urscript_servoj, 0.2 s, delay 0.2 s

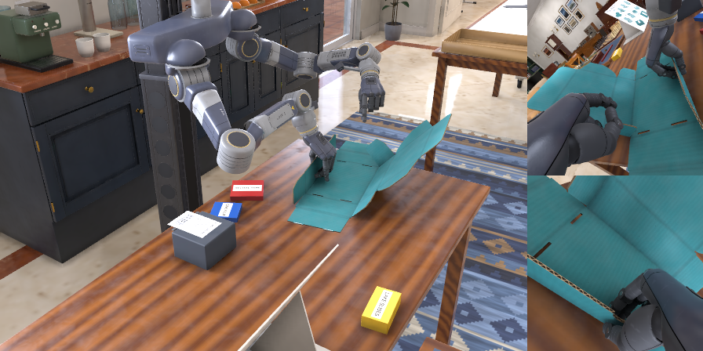R joints 36 68 -91 108 45 -89 75, 443 -91 785, -20 2 -98, 98 -7 -20, 0, tips 15 36 123, 21 49 124, 4 50 124, -12 49 120, -28 87 110. L joints 48 66 -66 79 103 -71 -53, 544 135 888, 9 -29 -95, -27 92 -30, 0, tips 33 -78 94, 29 -110 122, 5 -40 64, -10 -37 59, -22 -37 55. Torso joints 460. Base. Camera 820 -1569 1596, -31 82 -48, 94 34 -3
servoj([0.6266, 1.1919, -1.5849, 1.8912, 0.7775, -1.5559, 1.3038]) # right
rq_move(255) # right
set_thumb([0.015, 0.036, 0.123]) # right
set_index([0.021, 0.049, 0.124]) # right
set_middle([0.004, 0.050, 0.124]) # right
set_ring([-0.012, 0.049, 0.120]) # right
set_little([-0.028, 0.087, 0.110]) # right
servoj([0.8352, 1.1600, -1.1545, 1.3773, 1.8038, -1.2445, -0.9256]) # left
rq_move(255) # left
set_thumb([0.033, -0.078, 0.094]) # left
set_index([0.029, -0.110, 0.122]) # left
set_middle([0.005, -0.040, 0.064]) # left
set_ring([-0.010, -0.037, 0.059]) # left
set_little([-0.022, -0.037, 0.055]) # left
set_torso([0.460])
set_base([0.000, 0.000, 0.0000])

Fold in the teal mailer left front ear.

servoj([0.6291, 1.1838, -1.5980, 1.8856, 0.7693, -1.5489, 1.3049]) # right
set_thumb([0.019, 0.063, 0.111]) # right
set_index([0.019, 0.034, 0.117]) # right
set_middle([0.004, 0.048, 0.123]) # right
set_ring([-0.012, 0.045, 0.119]) # right
set_little([-0.027, 0.089, 0.110]) # right
servoj([1.1856, 1.0042, -1.2889, 1.7321, 1.6937, -1.2467, -0.9567]) # left
set_thumb([0.033, -0.078, 0.095]) # left
set_middle([0.005, -0.040, 0.065]) # left
set_ring([-0.010, -0.037, 0.060]) # left
set_little([-0.021, -0.037, 0.055]) # left
set_base([0.000, 0.000, 0.0003])
